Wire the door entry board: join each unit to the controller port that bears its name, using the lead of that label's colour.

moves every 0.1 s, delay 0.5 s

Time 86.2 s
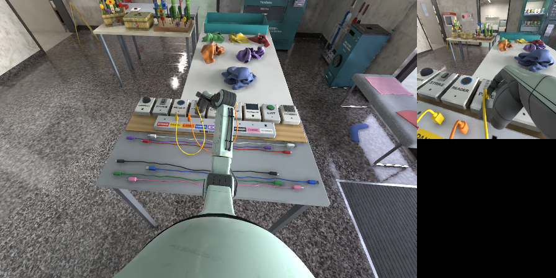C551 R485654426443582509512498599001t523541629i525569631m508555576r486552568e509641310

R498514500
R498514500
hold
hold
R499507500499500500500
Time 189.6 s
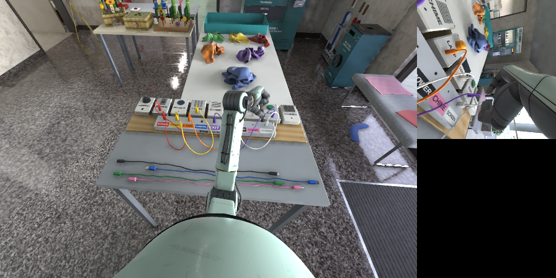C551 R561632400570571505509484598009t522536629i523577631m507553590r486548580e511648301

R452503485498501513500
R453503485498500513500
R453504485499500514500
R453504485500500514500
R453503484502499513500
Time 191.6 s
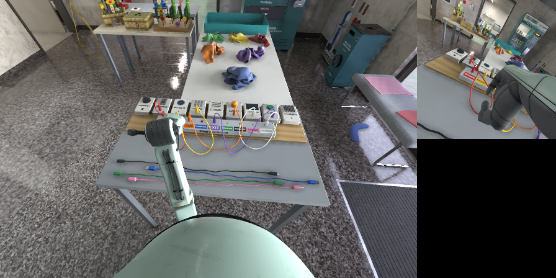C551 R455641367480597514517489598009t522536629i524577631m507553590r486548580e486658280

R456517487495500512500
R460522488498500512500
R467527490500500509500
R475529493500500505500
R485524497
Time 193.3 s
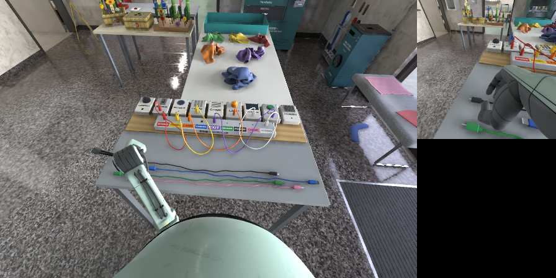C551 R410662354446584500516510598009t522536629i523577631m507553590r486548580e483662267

R486509503500500501500
R487509503
R492510502
R496511501501500500500
R498508502506500500500
R500505502510500500500
R500504501508500500500
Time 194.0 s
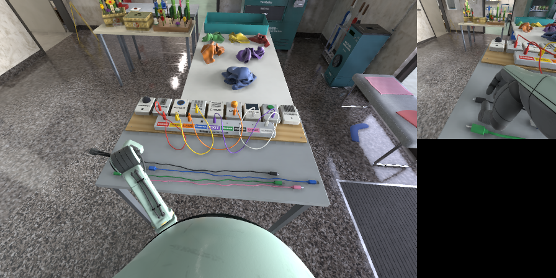C551 R405666355446584500516511598009t522536629i523577631m507553590r486548580e481662268

hold
Rr501501500
Ri500498500
Rt500504500i501495500
Ri501495500r500500501
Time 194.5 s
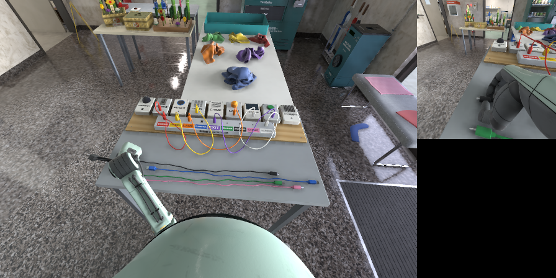C551 R403669356446584508516501599009t522536629i523577631m507553590r486548579e483663264

Ri501495500
Ri500495500
Rt500501500i500495500
Rt500499500i500498499
Rt500503498i501495497m500500497r500500498
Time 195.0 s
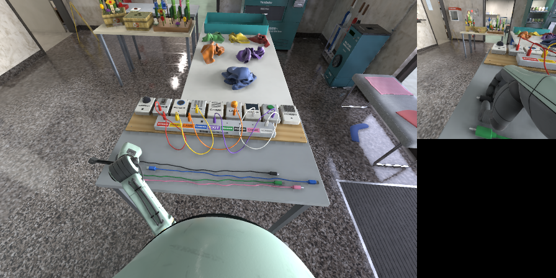C551 R403669357446584509516499599006t522538629i524574631m507553590r487549579e483663263

Rt500506498i501494497m501500496r500500496
R501502500
Rm500500496r500500496
Rm500500496r500500497
Ri501494497m500500496r500500497
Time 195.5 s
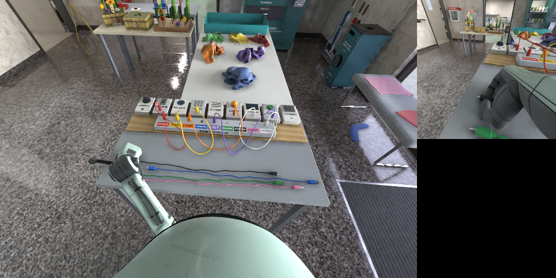C551 R403669357446584509516499599002t522539629i524569631m507553590r487548579e483663263

R501501500t500507497i501493496m500500496r500501497
R505495500500500499500t501512495i502488494m500500496r500501497
R512487500501499497500t502516492i503485491m500500496r500501497
R525479500502497493500t502512495i502489494r500501497
R537476499503496489500t501507497i501493496m500501497
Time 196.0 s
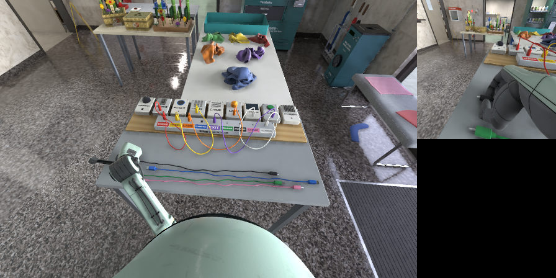C551 R403670357446584509516500599001t522541628i524568631m508553583r487549574e483663263

R542478499504495487500t501508497i500492496r500501498
R545482499504495486500t502510495i502491495r500502499
R547485499504495486500t502511494i502489494
R548488499504495486500t502513494i503488493
R548490499504495486500t502514493i503486492
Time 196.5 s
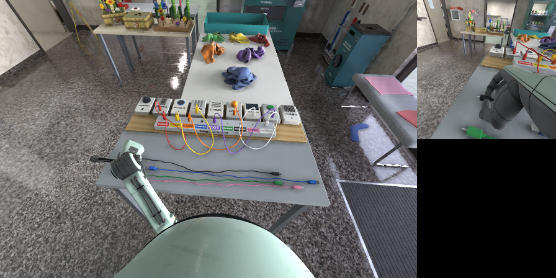C551 R411663356453587509513496599000t522541628i525568631m508553577r487550569e485663264

R547491499504495486500t502516492i502485491
R547492499504495486500i500485491
R548492499504495486500
R548492499505496486500
R548492499505496486500
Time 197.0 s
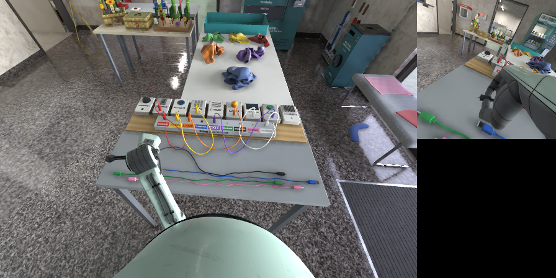C551 R438655356475596514501486599001t522541628i526568631m508554575r487552568e489664264

R548492499504495486500
R548493499504495486500
R547493500504496486500
R547493501504496486500
R547493503504495486500t504516492
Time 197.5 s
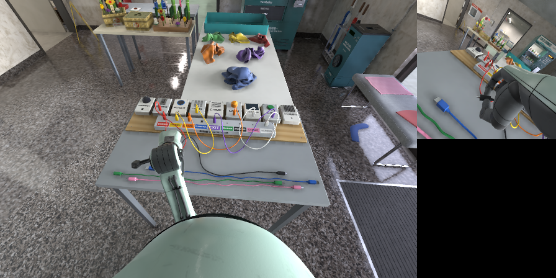C551 R465650356498598521487479597000t521541629i527567631m508554575r487552568e495665261

R547493506504495486500
R546494510504496486500
R545495515505496486500
R542496521505495486500
R539497527505495487500
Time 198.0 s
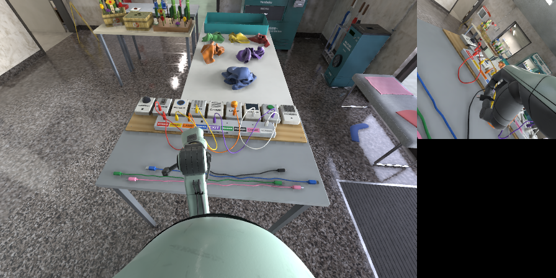C551 R493646356521593530472476593000t521541629i527567631m508554575r487552568e500666259

R534498533505496487500
R529499537504496486500
R523500541505495486500
R519502544505495486500t504516492
R517504546505495486500
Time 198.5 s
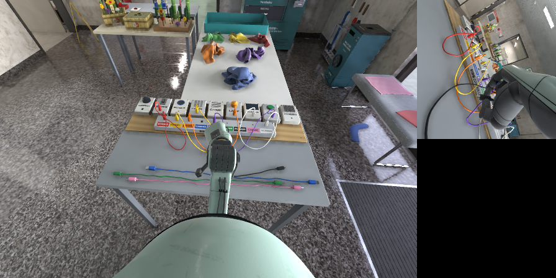C551 R519642365540582541457478587000t522541629i527567631m508554575r487552568e505665263

R516507545505495487500
R514512539505495488500
R511516532505496490500t502517492i501484491
R506517520503497493500
R502514510502498496500
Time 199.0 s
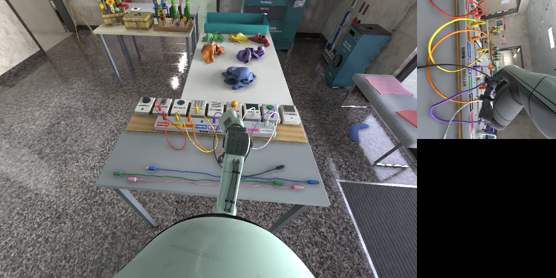C551 R534642388556566551444484582000t522541629i527567631m508554575r487552568e509662274

R499509504t502515493i503485492
R499505501t501511495i502489494r500500499
Rt501508497i502491496
hold
hold
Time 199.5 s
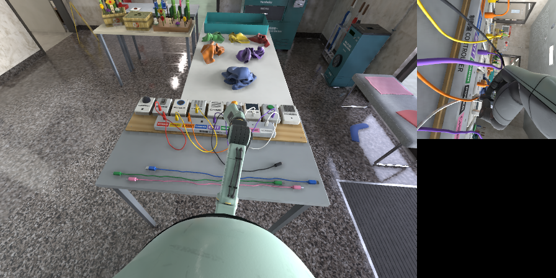C551 R541648405563552558436490577000t522542629i524568631m508554575r487552568e510661277

hold
hold
R500502500504501497500
R499504500508502494500
R499506499506501495500t502510496i501490495
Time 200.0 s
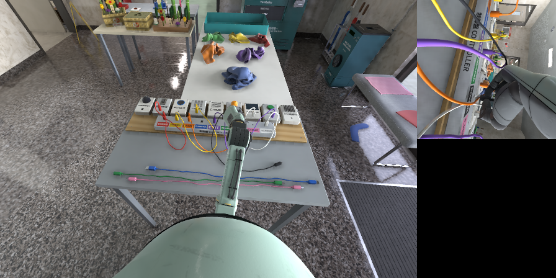C551 R541650406563551559436490576001t521541629i525568632m508554575r487552567e510661276

R500506499t502509496i501491495
R501504501
R500504501
hold
R500503500t502511495i502490494r500500501
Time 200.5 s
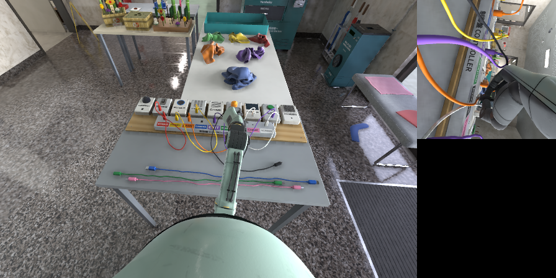C551 R541651406566543561437488576001t521541629i525567632m508554575r487552567e508662272

Rt502512494i502488493
Rt503514494i503487493
Rt503515493i503485492
Rt503517492i503484491
Rt503517491i501483490
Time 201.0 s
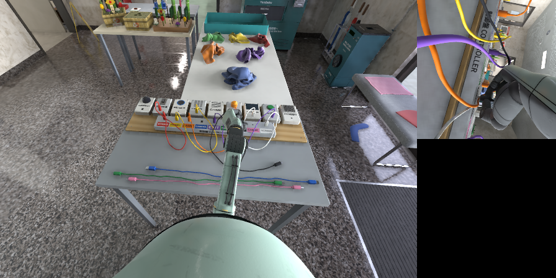C551 R541653406566542562436488576001t521541629i524567631m508554575r487552567e508663271

hold
hold
hold
R500497500
R499494500
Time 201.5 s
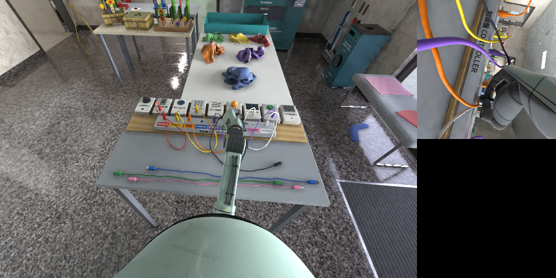C551 R541653406566542562436488576000t521542629i525567632m508554575r487552568e508663271

R497494498
R495497495t503516492i502485491
R494499494t502511495i501488494r500500499
R494500494t502509496i502491495
R497501496
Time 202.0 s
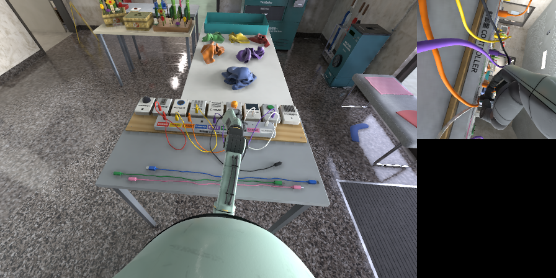C551 R541652405566542562436488576000t521541629i526567632m508554575r487552568e508662271

R500501499
R503501503
R505500506
R505499506
R504500505
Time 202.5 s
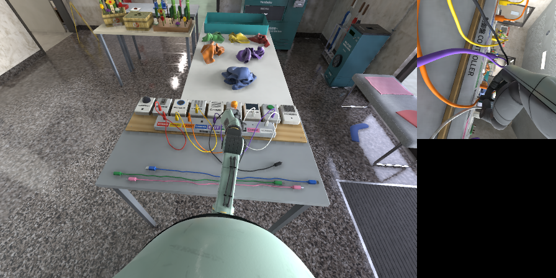C551 R538651403566542562436488576000t521541629i525567632m508554575r487552567e507663269

R503500503
R502500502
hold
hold
hold
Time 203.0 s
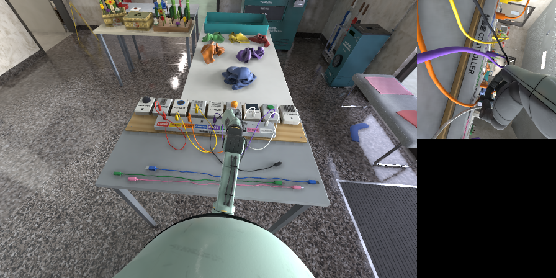C551 R540651405566542562436488576000t521541629i525567632m508554575r487552567e508663271

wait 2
R494500500
R488499500
R485499501
R486500501
R488500501
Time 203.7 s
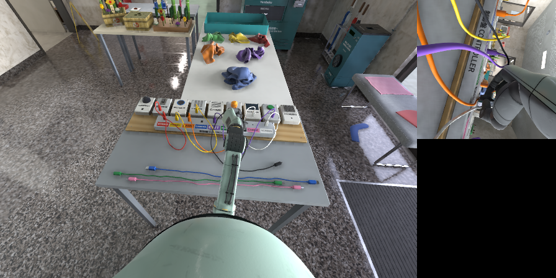C551 R541651406566542562436488576000t521541629i525567632m508554575r487552567e508662272

R492500501
R495500501
R497500500
R499500500
hold
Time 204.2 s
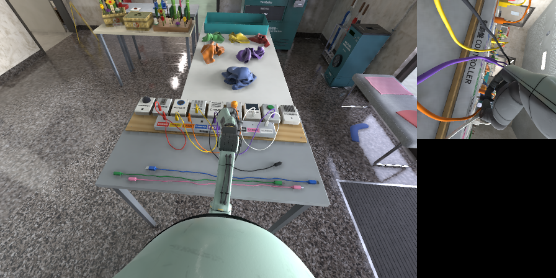C551 R534651406566542562436488576000t521541629i525567632m508554575r487552567e506663271

hold
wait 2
R507500500
R514501499
R516501499
R515500498500501501500
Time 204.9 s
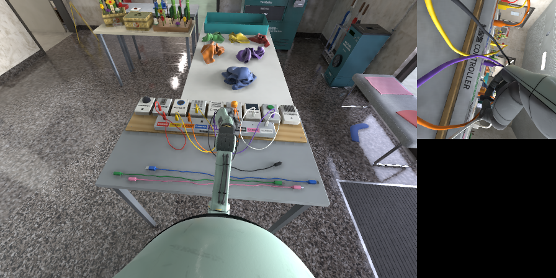C551 R533651406566542562436488576000t521541629i525567632m508554575r487552567e506663271

R511500499
R507500499
R504499500
hold
R500500500
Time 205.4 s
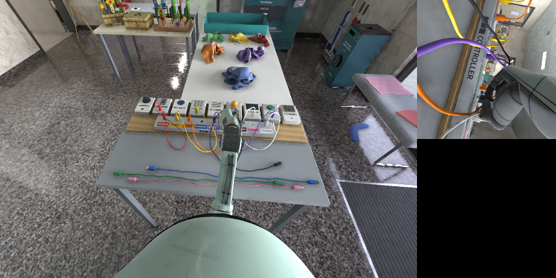C551 R539652406566543562437488576000t521541629i525567632m508554575r487552567e507663271

hold
hold
hold
hold
R501500500502499500500
R501500499503499501500
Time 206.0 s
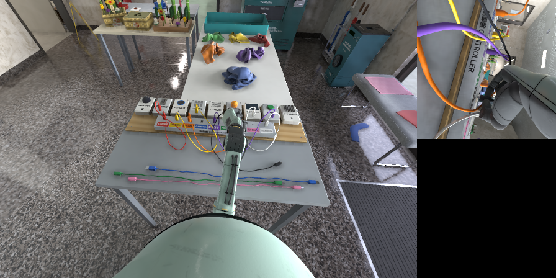C551 R541652405566543561437487577000t521541629i525567632m508554575r487552567e508662272

R501502499
R501503500
R501504500
R500504500i501490495r500500501
Ri501491495
Rt502511495i502489494
Rt502512494i502488493
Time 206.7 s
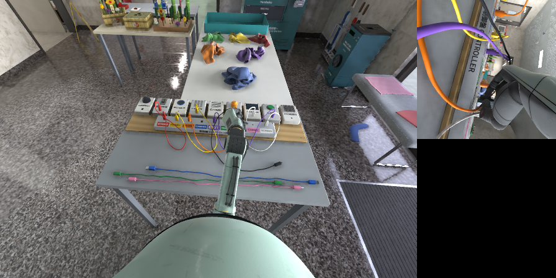C551 R541652405565542563436485576000t521541629i525567632m508554575r487552567e508663270

Rt503514493i503487492
Rt503516492i503485491
Rt503517491i503484490
Rt503518491i501483489
hold
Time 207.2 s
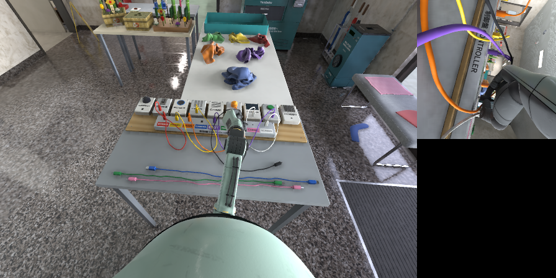C551 R541653405565542563436485576000t521541629i524567632m508554575r487552567e508663270

hold
Rt503515492i502485491
Rt503514493i502486492
Rt503515492i502485491
Rt503517491i501484490
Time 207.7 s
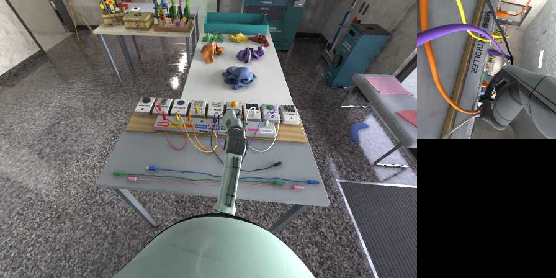C551 R541653405565542563436485576000t521541629i525567631m508554575r487552568e508663270

R501501500t504522489i504480487
R501502501t504522488i505479486
R501503501t504518491i504482489r500500499
R500504501t504521489i504480487
R501506501501500501500t504523487i505478485
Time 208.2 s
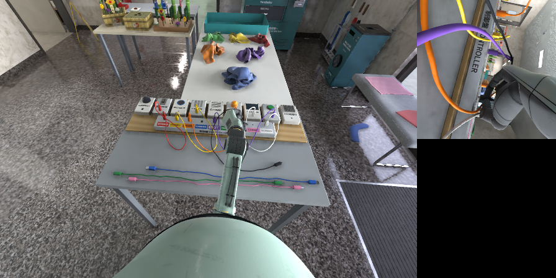C551 R541653405565542563437485576000t521541629i524567631m508554575r487552568e508663270

R501510500t505526485i506476483
R501512500501500501500t505526484i505475482r500500501
R501513501501500502500
R501513501501500501500
R501514501
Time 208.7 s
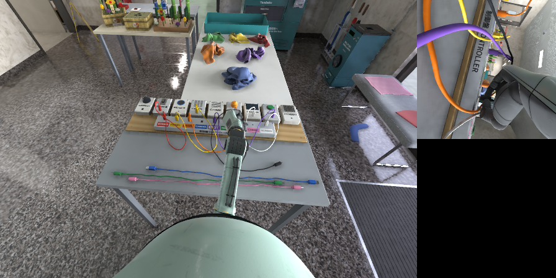C551 R541653406565542563436484576000t521541629i525567632m508554575r487552567e508663270

hold
hold
hold
R501506501500499500500
R500500500t507525486
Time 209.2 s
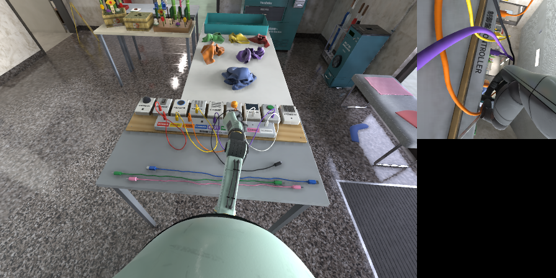C551 R542655406565540565437480575000t519542628i525568632m508554575r487552568e508664269

R500499500t506518490i504482487m500499503r500498502
Rt504505497i501496495m500498508r500497508
Rt503495500i499507498m500500510r500498507
Rt502494500i499509499m500501509r500498509
Rt502493501i499508500m500500507r500499508
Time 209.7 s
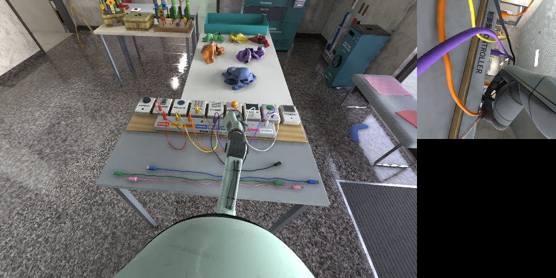C551 R542655405564540565436480575000t519542628i525568632m508554575r487552568e508664268

R500500500t501495501i499504501r500500507
Rt501496501i500500501
Ri500499500
hold
Rt501499501r500500499
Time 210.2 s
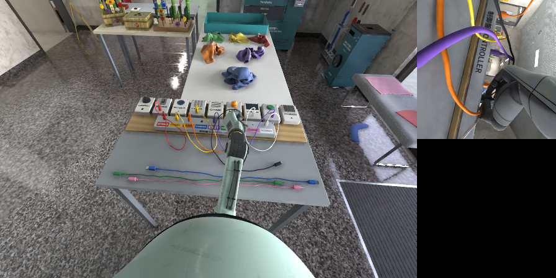C551 R542655405564540565436481575007t522538628i524575630m508553587r487548578e508664268

hold
Rr500500498
Rt501500500r500500498
R499499499498500502500
R497498498495500505500
R496496496492500509500
R494493494489501511500
R492486492489500511500
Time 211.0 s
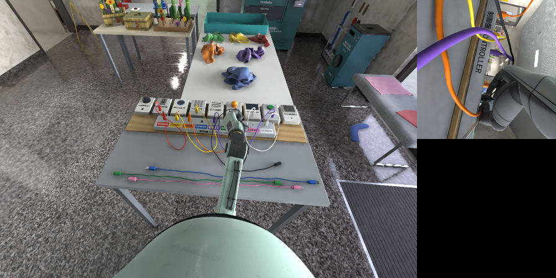C551 R542655405564540565436481575010t523535629i523577630m508552590r487549581e508664268

R490479490490500510500t499501500
R489466489492502507500
R491456488495504504500
R503465479496504503500
R517481469496504503500
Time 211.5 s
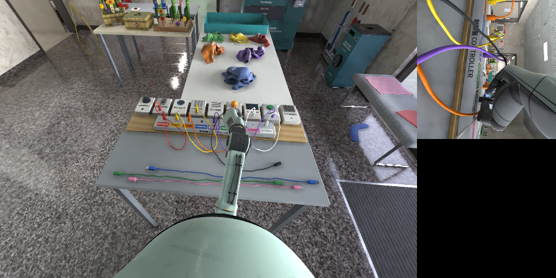C551 R538652402556560557439483578010t523535629i523577630m508552590r487549580e509662274

R528497464496505503500
R533509463495505503500
R535515463495505503500
R535516463496505503500
R535517463496505503500
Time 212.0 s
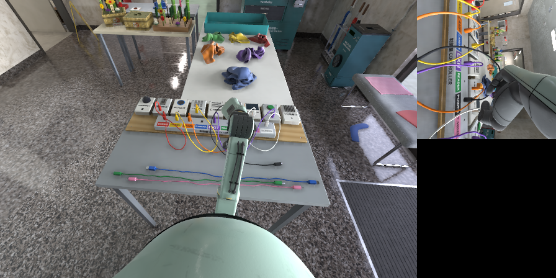C551 R538636391553570548445485582009t522536629i523577630m508552590r487549580e512658282

R535519464495505503500
R535521466495505503500
R534522468496505503500
R530522471496505503500
R525522476497504502500
